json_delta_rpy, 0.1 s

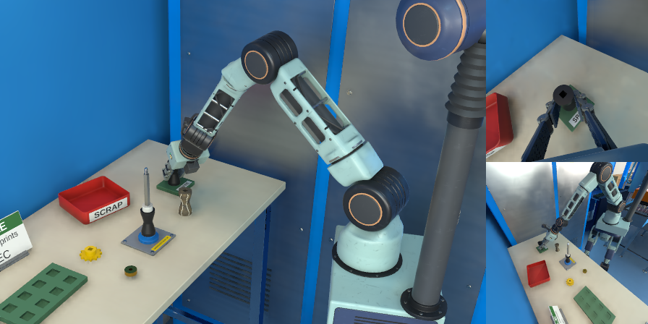R 563 -412 897, 39 -53 -76, -81 -59 0, 31. Base. Camera 133 1187 1865, 13 -86 -49, -99 -17 4

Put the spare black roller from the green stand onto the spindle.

{"arm": {"position": {"x": -0.2, "y": -0.9, "z": 11.9}, "grip": 0.15}}
